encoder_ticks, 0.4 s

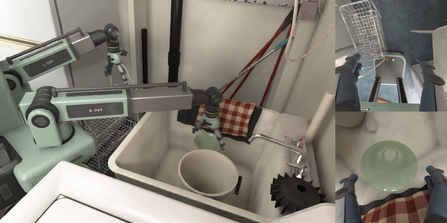R joints 36 89 218 2 -86 -121, 579 -551 712, 6 -1 -100, 9 100 0, 126, tips 0 -82 141, 12 81 141, -12 81 141. L joints -22 107 69 0 -107 112, 484 -5 870, 0 0 -100, 0 -100 0, 126, tips 0 75 146, 12 -74 147, -12 -74 147. Torso joints 460. Camera -193 -947 1455, 62 53 -58, 67 -75 3
2462,3058,218,2068,1074,669,126,0,-82,141,12,81,141,-12,81,141,1799,3268,69,2048,828,3321,126,0,75,146,12,-74,147,-12,-74,147,460

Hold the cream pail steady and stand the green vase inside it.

2462,3037,218,2067,1096,669,126,0,-85,140,12,84,141,-12,84,141,1799,3268,69,2048,828,3321,126,0,75,146,12,-74,147,-12,-74,147,460
